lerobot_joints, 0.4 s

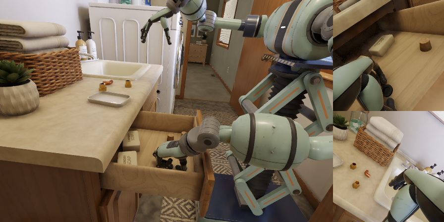R joints 91 16 -74 85 -125 92 -116, 632 -5 359, 0 0 -100, 100 0 0, 96, tips 15 -12 123, 21 106 124, 4 106 125, -13 107 122. L joints 9 50 -18 92 61 -49 -8, 516 372 -5, -3 -10 -99, -95 32 -1, 22, tips 17 -21 106, 17 -72 107, 6 -43 74, -10 -40 66. Torso joints 400. Camera 511 805 403, 6 -90 -42, -99 -10 7
{"right_j1.pos": 91.3, "right_j2.pos": 15.6, "right_j3.pos": -73.7, "right_j4.pos": 85.5, "right_j5.pos": -125.2, "right_j6.pos": 91.6, "right_j7.pos": -115.7, "right_grip.pos": 100, "right_thumb_x.pos": 14.9, "right_thumb_y.pos": -12.0, "right_thumb_z.pos": 123.1, "right_index_x.pos": 21.1, "right_index_y.pos": 105.6, "right_index_z.pos": 124.2, "right_middle_x.pos": 3.9, "right_middle_y.pos": 106.3, "right_middle_z.pos": 125.3, "right_ring_x.pos": -12.6, "right_ring_y.pos": 106.7, "right_ring_z.pos": 121.6, "left_j1.pos": 8.7, "left_j2.pos": 49.9, "left_j3.pos": -17.8, "left_j4.pos": 92.1, "left_j5.pos": 60.6, "left_j6.pos": -49.0, "left_j7.pos": -7.8, "left_grip.pos": 23, "left_thumb_x.pos": 17.0, "left_thumb_y.pos": -20.7, "left_thumb_z.pos": 105.8, "left_index_x.pos": 16.7, "left_index_y.pos": -72.5, "left_index_z.pos": 107.2, "left_middle_x.pos": 6.0, "left_middle_y.pos": -43.4, "left_middle_z.pos": 74.0, "left_ring_x.pos": -10.0, "left_ring_y.pos": -40.1, "left_ring_z.pos": 66.0, "t1.pos": 399.8}

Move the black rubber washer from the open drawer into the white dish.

{"right_j1.pos": 91.3, "right_j2.pos": 15.5, "right_j3.pos": -73.7, "right_j4.pos": 85.2, "right_j5.pos": -125.2, "right_j6.pos": 91.6, "right_j7.pos": -115.8, "right_grip.pos": 100, "right_thumb_x.pos": 14.9, "right_thumb_y.pos": -12.0, "right_thumb_z.pos": 123.1, "right_index_x.pos": 21.1, "right_index_y.pos": 105.6, "right_index_z.pos": 124.3, "right_middle_x.pos": 3.9, "right_middle_y.pos": 106.3, "right_middle_z.pos": 125.3, "right_ring_x.pos": -12.6, "right_ring_y.pos": 106.7, "right_ring_z.pos": 121.6, "left_j1.pos": 8.6, "left_j2.pos": 49.7, "left_j3.pos": -17.9, "left_j4.pos": 91.8, "left_j5.pos": 60.7, "left_j6.pos": -48.7, "left_j7.pos": -8.1, "left_grip.pos": 14, "left_thumb_x.pos": 17.0, "left_thumb_y.pos": -25.7, "left_thumb_z.pos": 106.8, "left_index_x.pos": 17.8, "left_index_y.pos": -65.0, "left_index_z.pos": 107.8, "left_middle_x.pos": 6.0, "left_middle_y.pos": -43.4, "left_middle_z.pos": 73.9, "left_ring_x.pos": -10.1, "left_ring_y.pos": -39.5, "left_ring_z.pos": 66.3, "t1.pos": 399.6}
